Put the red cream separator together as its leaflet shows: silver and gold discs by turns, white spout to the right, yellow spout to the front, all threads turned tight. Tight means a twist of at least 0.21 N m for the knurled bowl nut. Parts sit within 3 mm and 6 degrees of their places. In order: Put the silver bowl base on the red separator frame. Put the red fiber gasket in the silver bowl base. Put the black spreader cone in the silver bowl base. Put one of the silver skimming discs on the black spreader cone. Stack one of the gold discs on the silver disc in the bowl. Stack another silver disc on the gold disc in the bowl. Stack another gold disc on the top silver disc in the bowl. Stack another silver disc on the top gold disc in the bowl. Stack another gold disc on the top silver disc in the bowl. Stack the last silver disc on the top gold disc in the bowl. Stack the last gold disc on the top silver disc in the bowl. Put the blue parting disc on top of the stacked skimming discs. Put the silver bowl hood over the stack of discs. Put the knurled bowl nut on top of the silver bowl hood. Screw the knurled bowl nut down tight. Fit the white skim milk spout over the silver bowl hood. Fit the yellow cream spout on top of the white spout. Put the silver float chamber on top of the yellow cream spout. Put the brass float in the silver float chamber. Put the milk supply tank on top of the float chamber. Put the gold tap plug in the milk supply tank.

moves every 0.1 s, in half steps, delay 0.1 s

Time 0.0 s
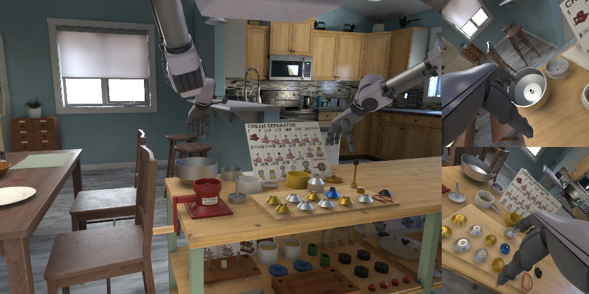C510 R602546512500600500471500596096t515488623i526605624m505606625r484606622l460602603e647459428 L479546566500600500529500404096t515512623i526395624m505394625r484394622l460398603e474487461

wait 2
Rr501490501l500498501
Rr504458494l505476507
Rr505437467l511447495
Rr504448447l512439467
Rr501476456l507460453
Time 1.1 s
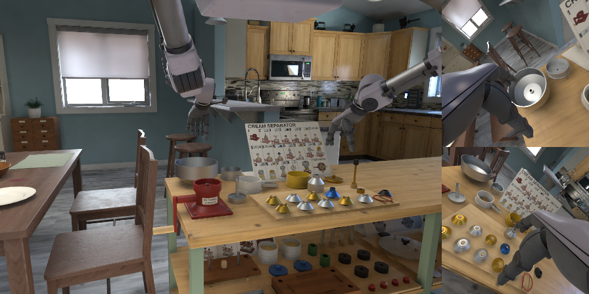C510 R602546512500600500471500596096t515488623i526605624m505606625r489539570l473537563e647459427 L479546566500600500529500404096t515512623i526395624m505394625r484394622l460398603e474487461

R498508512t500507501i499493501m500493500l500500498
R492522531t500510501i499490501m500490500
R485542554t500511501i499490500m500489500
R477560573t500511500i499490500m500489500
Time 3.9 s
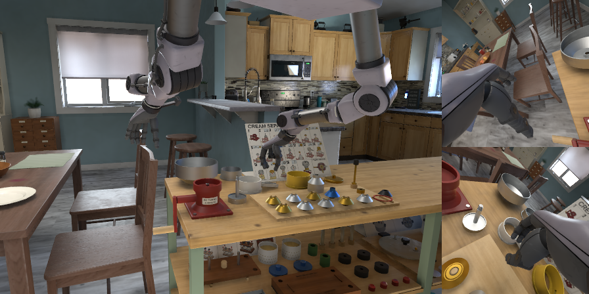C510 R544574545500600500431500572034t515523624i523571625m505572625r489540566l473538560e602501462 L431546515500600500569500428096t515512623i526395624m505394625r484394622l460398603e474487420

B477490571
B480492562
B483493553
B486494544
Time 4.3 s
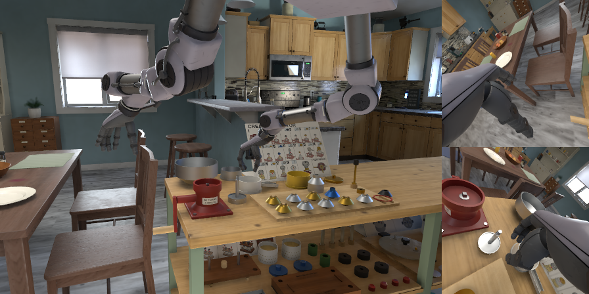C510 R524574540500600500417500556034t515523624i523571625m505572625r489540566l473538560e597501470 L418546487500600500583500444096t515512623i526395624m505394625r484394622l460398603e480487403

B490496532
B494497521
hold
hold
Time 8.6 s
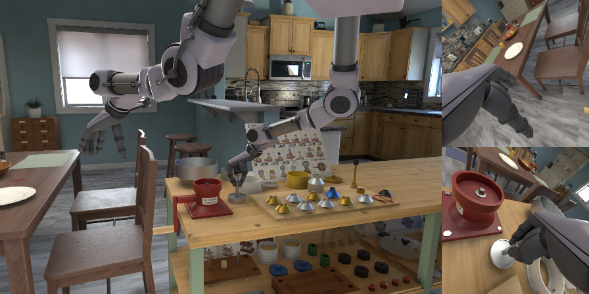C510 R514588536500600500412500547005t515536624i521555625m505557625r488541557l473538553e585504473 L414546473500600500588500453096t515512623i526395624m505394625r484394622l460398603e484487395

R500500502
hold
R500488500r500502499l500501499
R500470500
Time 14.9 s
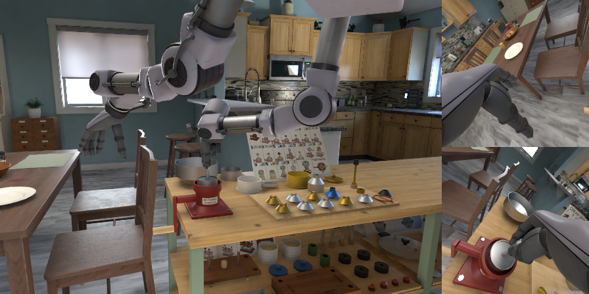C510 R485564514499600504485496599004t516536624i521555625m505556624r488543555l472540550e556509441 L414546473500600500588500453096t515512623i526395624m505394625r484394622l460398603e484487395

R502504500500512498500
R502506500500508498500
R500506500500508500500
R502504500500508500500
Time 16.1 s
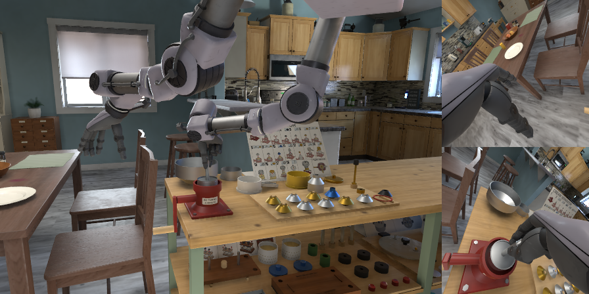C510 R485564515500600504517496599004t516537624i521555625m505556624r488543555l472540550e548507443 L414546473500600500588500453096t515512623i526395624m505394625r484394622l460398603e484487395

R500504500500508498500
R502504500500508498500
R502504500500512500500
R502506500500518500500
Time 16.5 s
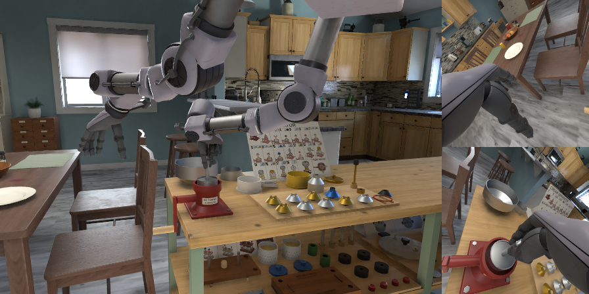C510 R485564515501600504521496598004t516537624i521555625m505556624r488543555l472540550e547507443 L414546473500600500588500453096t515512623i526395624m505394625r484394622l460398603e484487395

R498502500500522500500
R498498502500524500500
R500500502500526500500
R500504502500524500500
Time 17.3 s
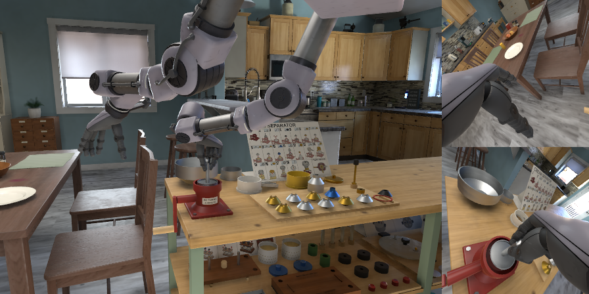C510 R485566515502600503553496585004t515536624i521555625m505556624r488543555l472540550e539504447 L414546473500600500588500453096t515512623i526395624m505394625r484394622l460398603e484487395

R500506500500524498500
R502506500500524500500
R502504500500524500500
R502504500498524500500
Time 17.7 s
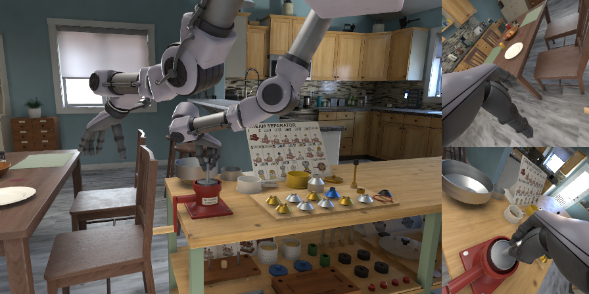C510 R485567515502600503567496574004t514536624i521554625m505557625r488543555l472540550e534502450 L414546473500600500588500453096t515512623i526395624m505394625r484394622l460398603e484487395

R502504500498522500500
R502504500500516498500
R502504500500510498500
R502506500500508500500
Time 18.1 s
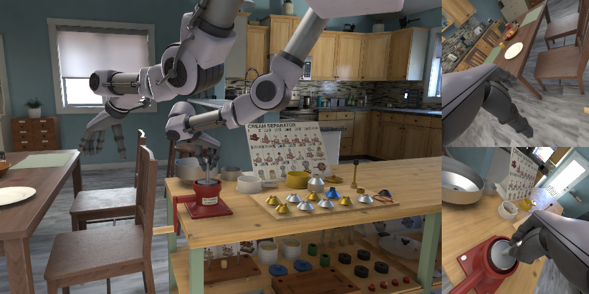C510 R485566515503600503576496565004t512536624i521553625m505558625r488543555l472540550e530500453 L414546473500600500588500453096t515512623i526395624m505394625r484394622l460398603e484487395

R502506500500508500500t507523490i499490496
R502504500498508500500
R502504500498508500500
R502504500500508500500
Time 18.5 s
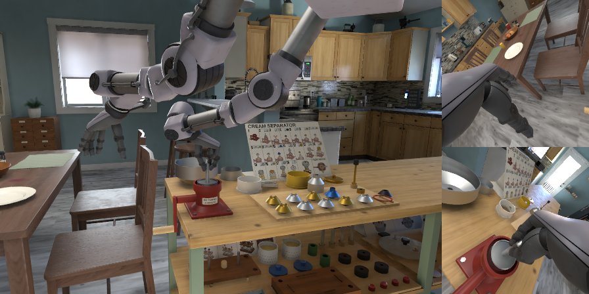C510 R485567515503600502580497560005t512536624i521553625m505558625r488543555l472540550e529499454 L414546473500600500588500453096t515512623i526395624m505394625r484394622l460398603e484487395

R502506500500508498500t508524490m500487494
R502504500500508500500
R500498500500498500500
hold
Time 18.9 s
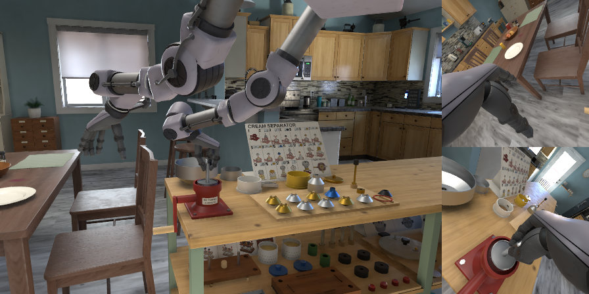C510 R485567515503600503583496556004t515536624i521552625m505557625r488543555l472540550e527498455 L414546473500600500588500453096t515512623i526395624m505394625r484394622l460398603e484487395

hold
Rt501521492m500485493
Rt499518493i499490496
R500500498500498500500
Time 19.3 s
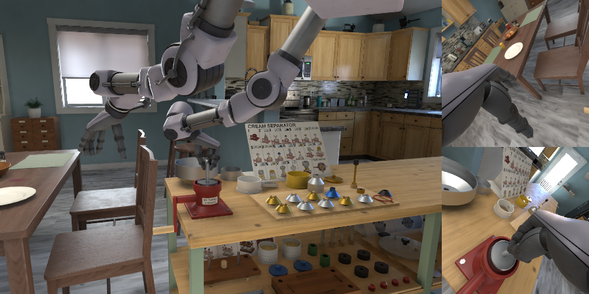C510 R485566516503600503581496558000t519540623i521551624m505557625r488543555l472540550e528499455 L414546473500600500588500453096t515512623i526395624m505394625r484394622l460398603e484487395

R500502498500486500500
R500502498500476500500t499514495i499493497m500490495
R502502498500480500500t500504499i500498499m500497499
R500502498t500500499i500501500m500501500
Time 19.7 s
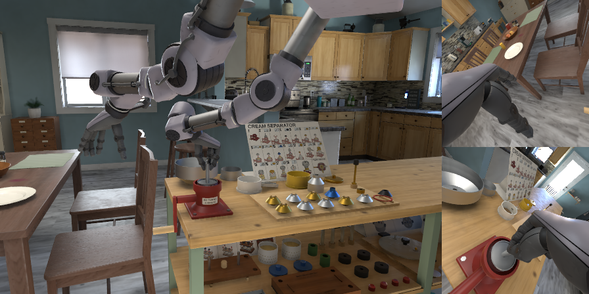C510 R485566515503600503575496566000t519539623i521550624m505556625r488543555l472540550e530500453 L414546473500600500588500453096t515512623i526395624m505394625r484394622l460398603e484487395

Rt500500499i500501500m500501500
Rt500499500i500501500m500501500
Ri500501500m500501500
Rt499496501i500503500m500503500
Rt498491500i501510500m500508499r500498503l500499503
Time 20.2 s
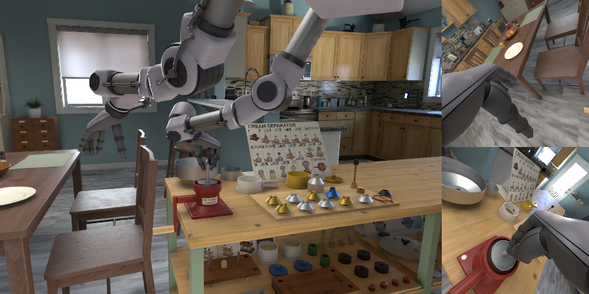C510 R485567515503600503573496568003t520538623i521552624m505559625r488543555l472540550e531501453 L414546473500600500588500453096t515512623i526395624m505394625r484394622l460398603e484487395

Rt496486501i501514501m500510500r500497506l501498505
Rt496491500i501513500m500507500r500498507l501498507
Rt497496501i501507501m500502501r500498506
Rr500499505l500500504
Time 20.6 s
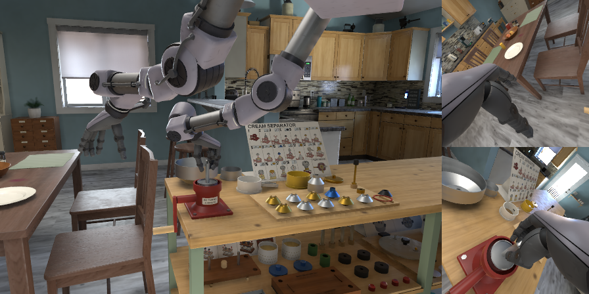C510 R485567515503600503573496568027t516526624i522566625m505568625r489541562l473538556e531501452 L414546473500600500588500453096t515512623i526395624m505394625r484394622l460398603e484487395

Rm500499500l500500502
hold
hold
R500484500
R500462500
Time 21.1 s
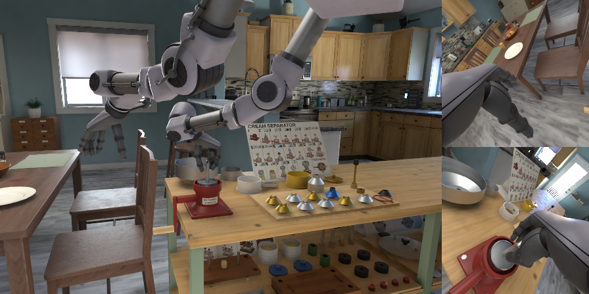C510 R485567515503600503573496568027t515526625i522568626m505567625r489540566l473538559e531501452 L414546473500600500588500453096t515512623i526395624m505394625r484394622l460398603e484487395

R500438500
R506426501t500499500i500501500m500501500
R539440505500502500500t500496500i500504500m500505500
R576466509t500492500i501507500m500508500
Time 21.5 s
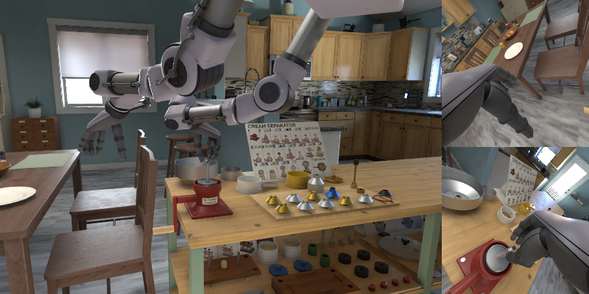C510 R485555515502600503573496568027t515526625i522568626m505567625r489540566l473538559e533501451 L414546473500600500588500453096t515512623i526395624m505394625r484394622l460398603e484487395

R610490512498504500500t500490500i501510500m500510500
R625502513498504500500t500489500i501511500m500511500
R631510516500504500500t500489500i501511500m500511500
R631514514500504498500t500488500i501511500m500511500
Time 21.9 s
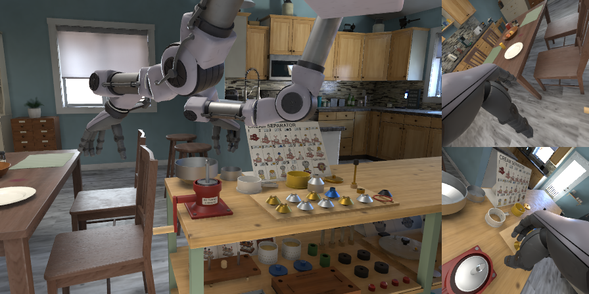C510 R504551517501600502575497566047t515516625i523578626m505578625r489540566l473538559e549508449 L414546473500600500588500453096t515512623i526395624m505394625r484394622l460398603e484487395

R629516514500506498500t500488500i501511500m500511500
R631520514t500491500i501509500m500509500
R631522514498504500500
R629524514498504500500
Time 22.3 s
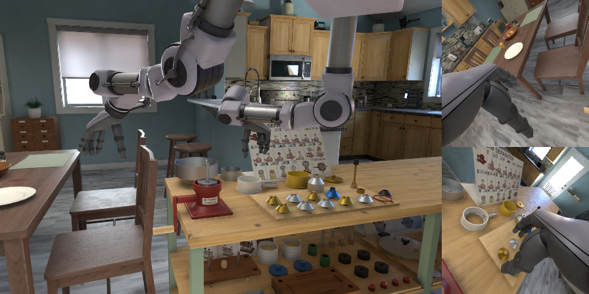C510 R531554520502600502577497564075t515502625i525591626m505591625r489540566l473538559e575510452 L414546473500600500588500453096t515512623i526395624m505394625r484394622l460398603e484487395

R629524516500504500500
R629526514500504500500
R627528514500504500500
R627530514498504500500
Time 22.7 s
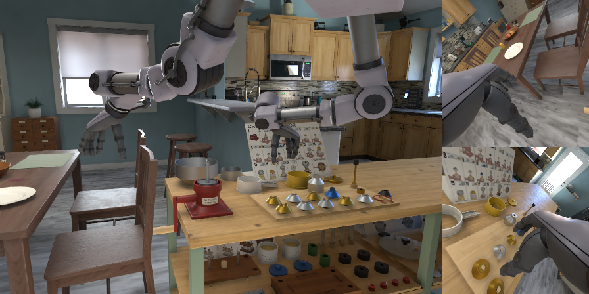C510 R558560523501600502579498562079t515500625i525594626m505594625r489540566l473538559e603502458 L414546473500600500588500453096t515512623i526395624m505394625r484394622l460398603e484487395

R627532514498504500500
R627532514500504500500
R625532513500504500500
R623534513500504500500
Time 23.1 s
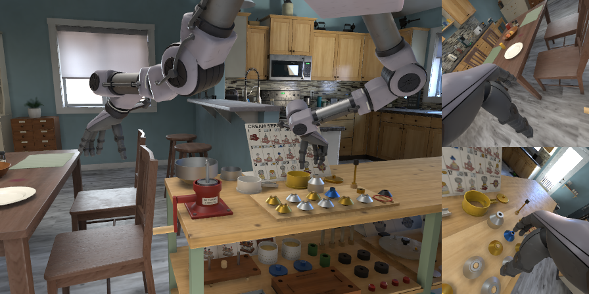C510 R584566525501600501580499559079t515500625i525594626m505594625r489540566l473538559e625486466 L414546473500600500588500453096t515512623i526395624m505394625r484394622l460398603e484487395

R627536514498504500500
R625538513498504502500
R623538513500504502500
R625542513500504500500
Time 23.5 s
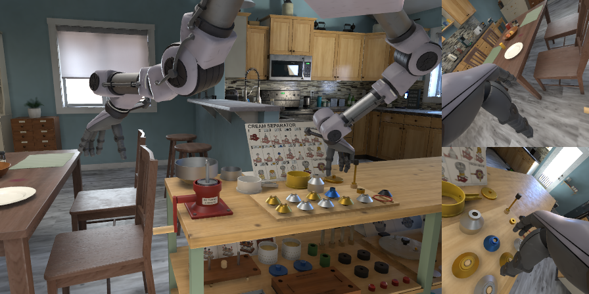C510 R609574528500600500582500557079t515500625i525594626m505594625r489540566l473538559e635473471 L414546473500600500588500453096t515512623i526395624m505394625r484394622l460398603e484487395

R621542513500504500500
R623544513500504500500
R622548511500504500500
R614550510500504500500
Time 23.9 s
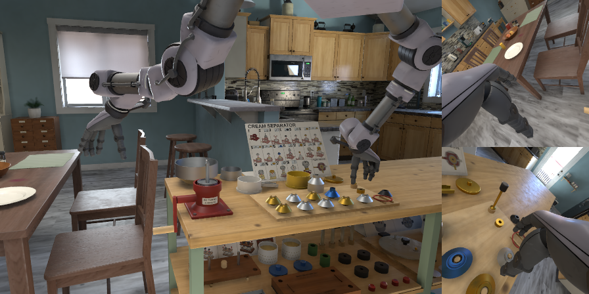C510 R635583531500600500584500555079t515500625i525594626m505594625r489540566l473538559e637471470 L414546473500600500588500453096t515512623i526395624m505394625r484394622l460398603e484487395

R588544509
R559534507
R529520502
R508508499500502498500
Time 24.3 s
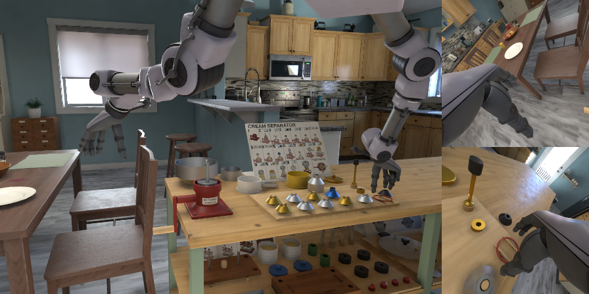C510 R654592532499600500585501553079t515500625i525594626m505594625r489540566l473538559e631479469 L414546473500600500588500453096t515512623i526395624m505394625r484394622l460398603e484487395

hold
hold
hold
hold
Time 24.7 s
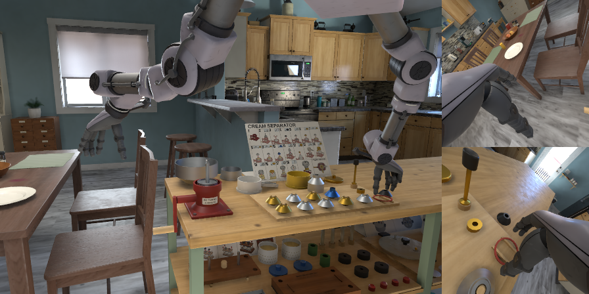C510 R655593532500600500585500553079t515500625i525594626m505594625r489540566l473538559e630480469 L414546473500600500588500453096t515512623i526395624m505394625r484394622l460398603e484487395

R500510502
R500522502
R498536500
R500542500
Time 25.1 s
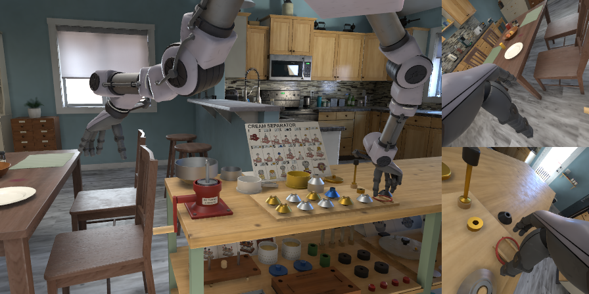C510 R655595532500600500585501553079t515500625i525594626m505594625r489540566l473538559e628483469 L414546473500600500588500453096t515512623i526395624m505394625r484394622l460398603e484487395

R500532498
hold
hold
Rt500499500m500498500
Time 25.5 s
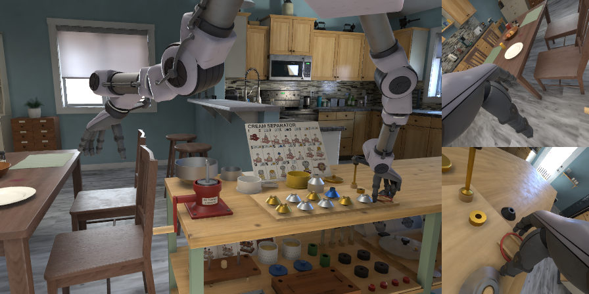C510 R655601532500600500585501553079t515500625i525594626m505594625r489540566l473538559e620489469 L414546473500600500588500453096t515512623i526395624m505394625r484394622l460398603e484487395

Rt500502500i500496500m500495500
Rt500506500i499493500m500492500
Rt500509500i499490500m500499500
Rt500509500i499490500m500503500
Rt500508500i500497500
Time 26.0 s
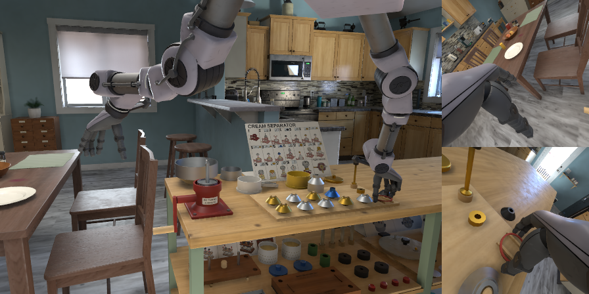C510 R655600532500600500585500553068t515505625i524587626m505588625r489540566l473538559e620489469 L414546473500600500588500453096t515512623i526395624m505394625r484394622l460398603e484487395

Rt500497500i500501500m500498500
Rt500501500i500499500m500494500r500501499l500500499
Ri500497500r500500497l500500497
Rt500503500
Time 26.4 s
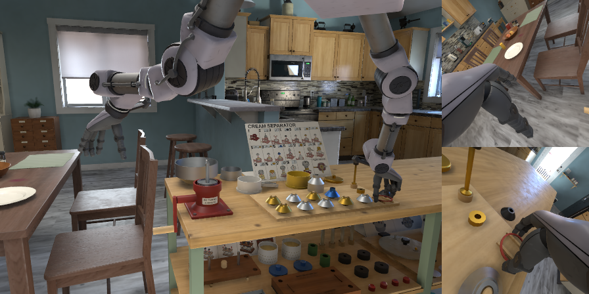C510 R655600532500600500585500553066t515507625i524585626m505589625r489540565l473538559e620489469 L414546473500600500588500453096t515512623i526395624m505394625r484394622l460398603e484487395

Rt500504500i500497500m500498500r500500497
Rr500500497l500500498
hold
R500496500i500497500m500498500r500501498l500501498
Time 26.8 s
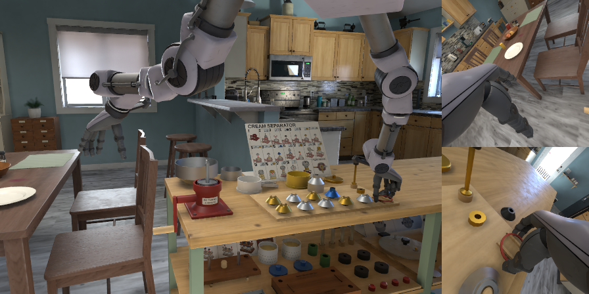C510 R655600532500600500585500553063t515508625i524584626m505587625r489540562l473538556e620489469 L414546473500600500588500453096t515512623i526395624m505394625r484394622l460398603e484487395

R500480500
R496462500500498500500r500501499
R471446498500492500500r500501499
R437438494500484502500
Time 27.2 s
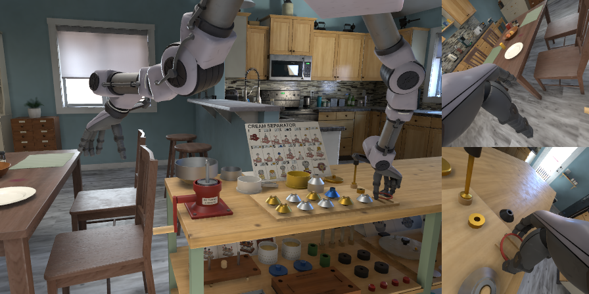C510 R655597532500600500585500553063t515508625i524584626m505586625r488541560l473539554e625485468 L414546473500600500588500453096t515512623i526395624m505394625r484394622l460398603e484487395

R408438489500476502500
R390440488500470500500
R381446487500468500500
R375448485498468502500
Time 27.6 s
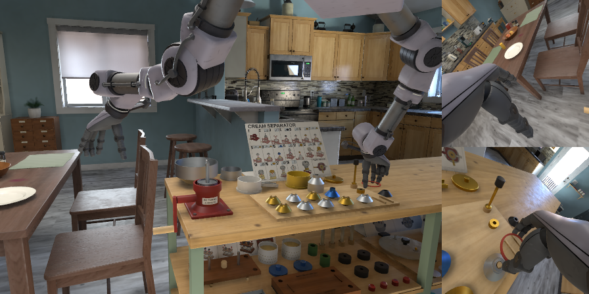C510 R638584531500600500576500565063t515508625i524584626m505586625r488542559l473539554e638471468 L414546473500600500588500453096t515512623i526395624m505394625r484394622l460398603e484487395

R375450485498466502500
R373454486500466502500
R373458488500466502500
R371460486500466500500
